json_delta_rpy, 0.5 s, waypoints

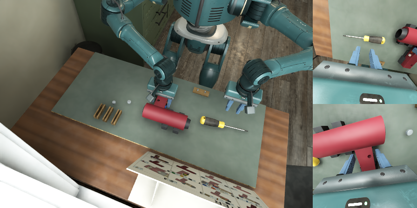R 492 -35 64, 0 -1 -100, 2 -100 1, 60. L 477 241 156, 0 0 -100, 2 -100 0, 28. Base. Camera 973 99 839, -51 -16 -85, -36 93 3

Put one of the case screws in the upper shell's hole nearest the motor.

{"right": {"position": {"x": -8.8, "y": 7.0, "z": 22.8}, "rotation": {"roll": 0.0, "pitch": 0.0, "yaw": -2.0}}, "base": {"forward": 0.0, "left": 0.2, "turn_left": 0.0}}
